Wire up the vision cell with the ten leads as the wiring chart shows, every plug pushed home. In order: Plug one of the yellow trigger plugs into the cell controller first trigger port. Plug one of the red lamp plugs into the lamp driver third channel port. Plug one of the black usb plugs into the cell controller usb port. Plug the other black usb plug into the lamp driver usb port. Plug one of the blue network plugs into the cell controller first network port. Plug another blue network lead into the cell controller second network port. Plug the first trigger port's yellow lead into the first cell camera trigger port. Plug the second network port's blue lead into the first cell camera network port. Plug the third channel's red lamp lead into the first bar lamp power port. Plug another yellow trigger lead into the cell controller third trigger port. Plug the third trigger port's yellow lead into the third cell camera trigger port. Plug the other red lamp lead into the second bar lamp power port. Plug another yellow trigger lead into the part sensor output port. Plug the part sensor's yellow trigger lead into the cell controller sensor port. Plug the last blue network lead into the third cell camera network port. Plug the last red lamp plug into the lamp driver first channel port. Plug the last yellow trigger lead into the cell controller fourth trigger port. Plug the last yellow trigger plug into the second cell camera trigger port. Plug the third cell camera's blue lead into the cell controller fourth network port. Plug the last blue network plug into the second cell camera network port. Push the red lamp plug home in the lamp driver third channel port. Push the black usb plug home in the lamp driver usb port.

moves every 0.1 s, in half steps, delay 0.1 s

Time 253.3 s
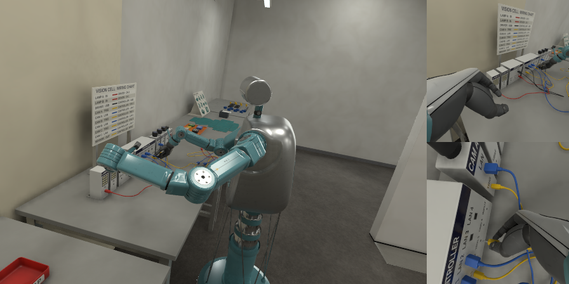C518 R431654616424547455517581556000t515537624i516557625m506545563e532630634 L432612472536574556584500446012t515472625i515434625m506457574e503593429

R492518488t503515495
R496510493m500500501
Rt500516494i503485494
R500502500498500501500
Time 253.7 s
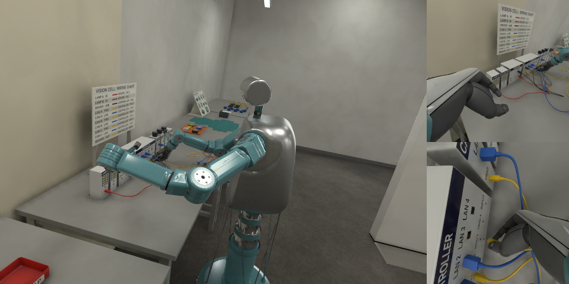C518 R429658613423547457519581555000t518537624i516558625m506546561e531630632 L432612472536574556584500446012t515472625i515434625m506457574e503593429

hold
hold
hold
hold
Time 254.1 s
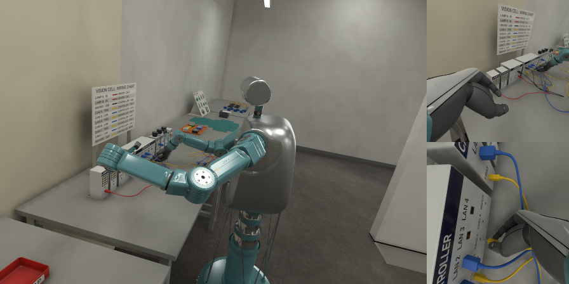C518 R429658613423546457518582554000t517537624i517558625m506546562e531630632 L432612472536574556584500446012t515472625i515434625m506457574e503593429

R500500500502496503500
R497502499502494506500
R494502502501496504500
R492500503
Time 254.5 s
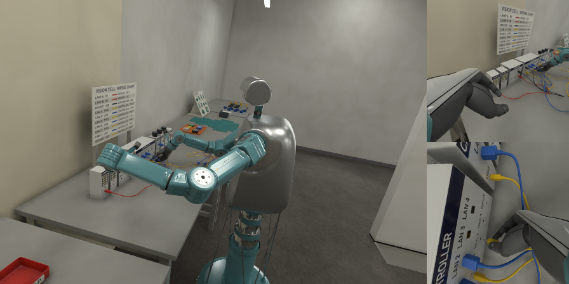C518 R429659613423545455515582555000t517537624i517558625m506546562e532631632 L432612472536574556584500446012t515472625i515434625m506457574e503593429

R492500503
R491500501
R491500501
R493500500
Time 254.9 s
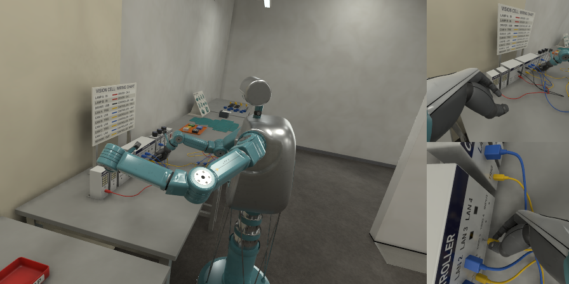C518 R428659613423544455515582556000t517537624i517558625m506546562e531630632 L432612472536574556584500446012t515472625i515434625m506457574e503593429

hold
hold
R494498502t501521492i503479492
R489498502t502524490i504476489
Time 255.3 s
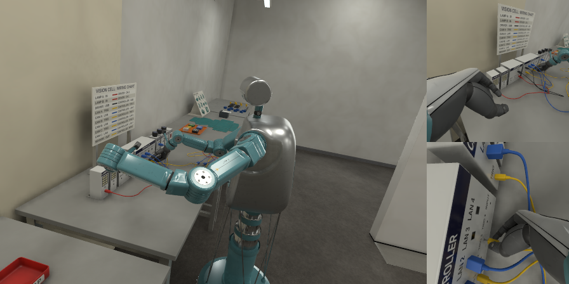C518 R427659613423544455515582555000t516537624i517558625m506546562e530630632 L432612472536574556584500446012t515472625i515434625m506457574e503593429

R487496502t502527488i503473487
R486494500t504529486i501469483
R487496499t507532484i507466482
R486496500
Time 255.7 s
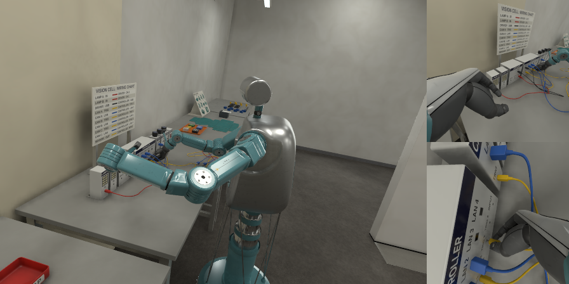C518 R425658614423545455515582555000t514538624i516558625m506546562e529629631 L432612472536574556584500446012t515472625i515434625m506457574e503593429

R484496501
R484496501i507467482
hold
R487498499
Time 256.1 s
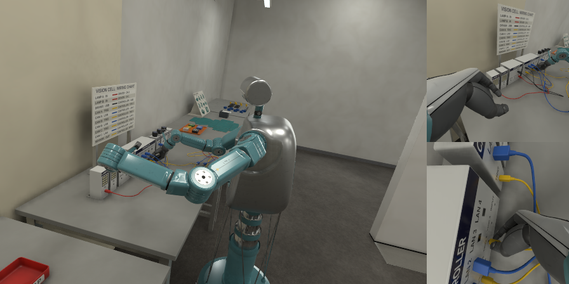C518 R424658614423545455515582555000t513539623i516559625m506546562e528628631 L432611472536574556584500446012t515472625i515434625m506457574e503593429

hold
hold
hold
R497498499
R500500500t506525489i505474488
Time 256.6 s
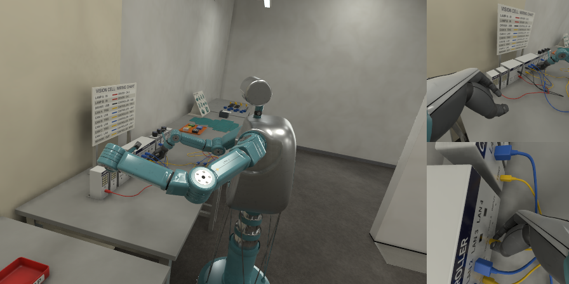C518 R424658614423545455515582555000t513539623i516559625m506546562e527628631 L432611472536574556584500446012t515472625i515434625m506457574e503593429

R500500500t502509497i502491497
Rt499500500i500501500
Rt499499500
Rt499498500i499501500
Rt500498500i500501500
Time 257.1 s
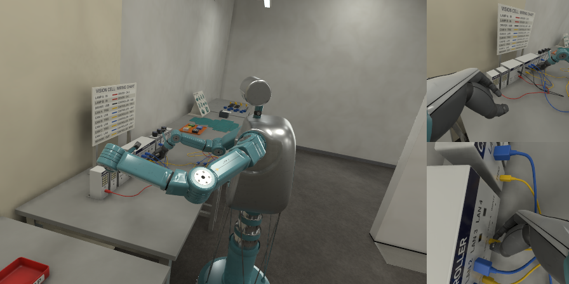C518 R424658614423544455515582555002t513536624i516561626m506546562e528628631 L432612472536574556584500446012t515472625i515434625m506457574e503593429

Rt500494500i499504500m500500502
Rt501494500i499505499m500498506
Rt502495500i500503499m500499504
Ri500500499m500499507
R501500502i500499500m500501504
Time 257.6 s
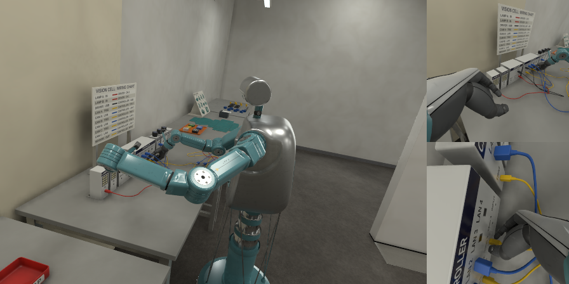C518 R424658614423544455514582555009t514530624i515565625m506544567e528628631 L432612472536574556584500446012t515472625i515434625m506457574e503593429

R504492507m500501504
R510484512m500500502
R517474515503494501500m500500502
R524470515504488499500
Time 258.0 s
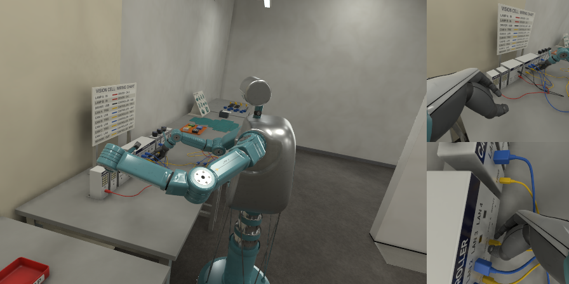C518 R425657616423544455515582556010t515530624i515565625m506545571e529628632 L432612472536574556584500446012t515472625i515434625m506457574e503593429

R532468508509480499500m500500502
R533470500513472498500t500498500i500501500
R535474491515466497500
R534476487514464500500m500499501e515488533
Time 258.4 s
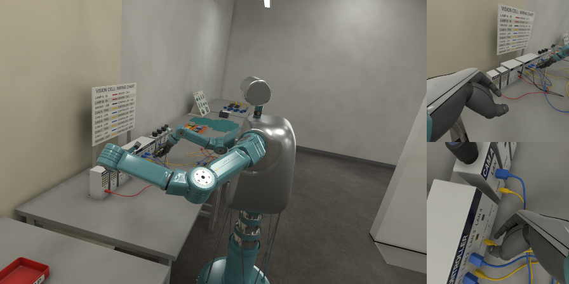C518 R431650617430548448507578562010t515529624i515565625m507544573e532628638 L432612472536574556584500446012t515472625i515434625m506457574e503593429

R536478481514464500500e516488532
R535478480516466502500
R533480478514466503500
R532484476514464503500
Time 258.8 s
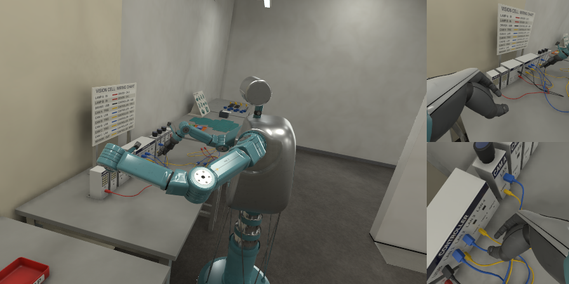C518 R439645613444554437489570570012t515528624i515565625m507543574e535625644 L432612472536574556584500446012t515472625i515434625m506457574e503593429

R534484475512464504500
R533484478513464506500
R533486478514466507500
R534488475513466508500
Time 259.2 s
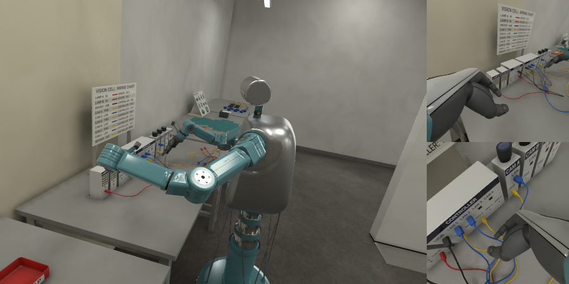C518 R447642608460560431468562572012t515528624i515565625m507543574e538624649 L432612472536574556584500446012t515472625i515434625m506457574e503593429

R534490475513464508500
R534490475511464510500
R532492476511466510500
R534496475511466510500
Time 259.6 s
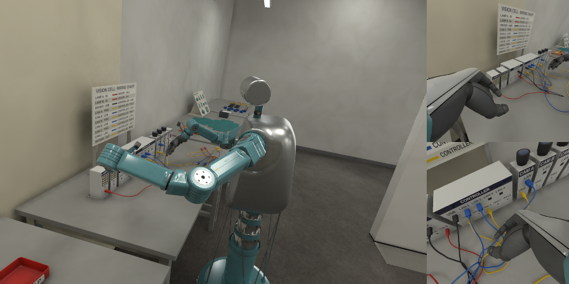C518 R455640603474564428446552566012t515528624i515565625m507543574e542623652 L432612472536574556584500446012t515472625i515434625m506457574e503593429

R534498475509464511500
R534498475508464512500
R533500478508466512500e520492520
R534504475508466512500
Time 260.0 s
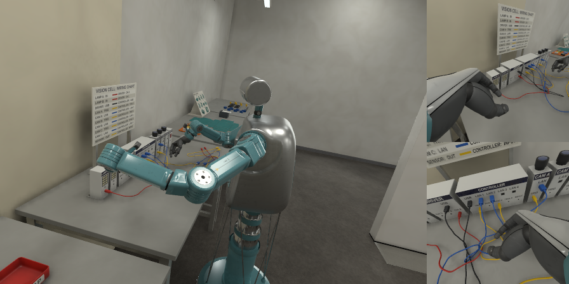C518 R463639597487568428427543553012t515528624i515565625m507543574e546623655 L432612472536574556584500446012t515472625i515434625m506457574e503593429

R534506475506464513500
R534506475504464514500
R534508475504466514500
R536510474504466514500
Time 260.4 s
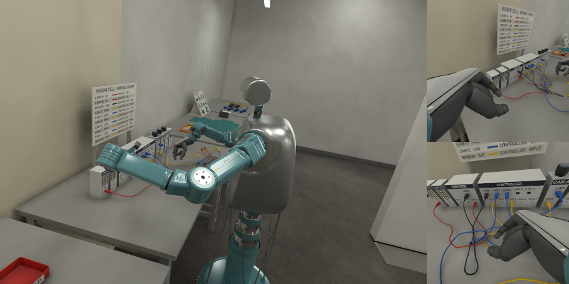C518 R471640592499571430412532534012t515528624i515565625m507543574e550622659 L432612472536574556584500446012t515472625i515434625m506457574e503593429

R536510474503464515500
R535512477500464514500
R534514475500466514500
R534518475500466514500
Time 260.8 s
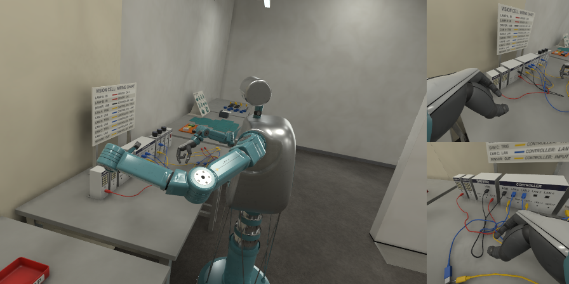C518 R479643587509573432403522511012t515528624i515565625m507543574e555621661 L432612472536574556584500446012t515472625i515434625m506457574e503593429

R533520474498466516500
R533520474498466516500
R531524475497466514500
R528528474496466512500
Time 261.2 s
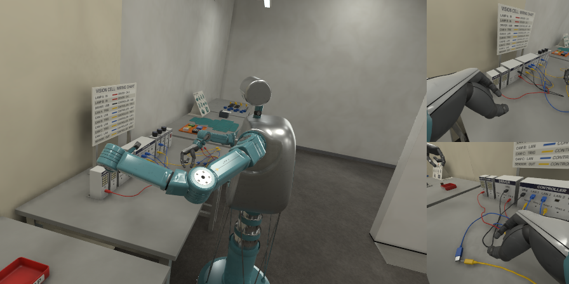C518 R486647582517574435402510486012t515528624i515565625m507543574e558622662 L432612472536574556584500446012t515472625i515434625m506457574e503593429

R522528479496470512500
R517528482497476509500
R512526485497486507500
R507526486
